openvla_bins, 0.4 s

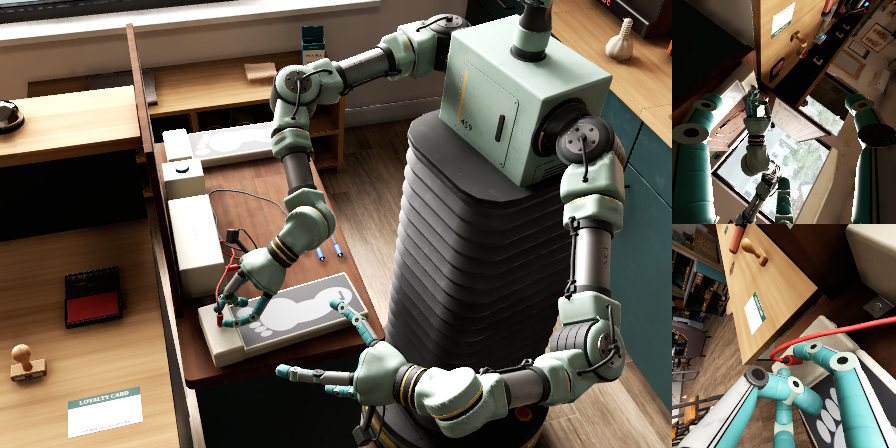R -216 166 1332, -71 69 11, 47 37 80, 31, tips 0 28 103, 18 10 147, -18 10 146. L -26 202 1088, -81 -17 56, -58 15 -80, 142, tips 0 82 147, 71 -41 147, -71 -41 147. Base. Camera 1122, 3 -73 -68

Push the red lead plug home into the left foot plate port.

128 126 126 128 128 128 54 128 128 128 128 128 128 128 128 128 128 128 128 128 128 128 255 128 128 128 128 128 128 128 128 128 128 128 128
